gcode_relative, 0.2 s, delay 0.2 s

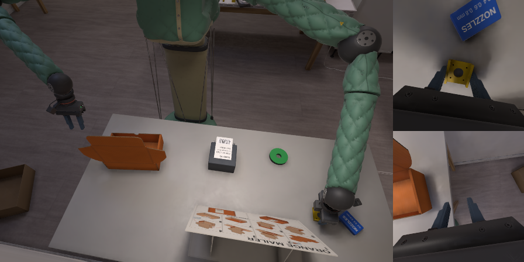R 580 -373 145, 34 3 -94, 11 -99 0, 40. L 777 718 17, 1 14 -99, 100 -6 0, 54. Base. Camera 1080 283 959, -56 -11 -82, -16 99 -3

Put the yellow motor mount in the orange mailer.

T1 G91 G1 X-0.3 Y0.1 Z0.3
T2 G91 G1 X-3.8 Y-14.1 Z39.0 A0.1 B0.0 C-1.3 S49.6
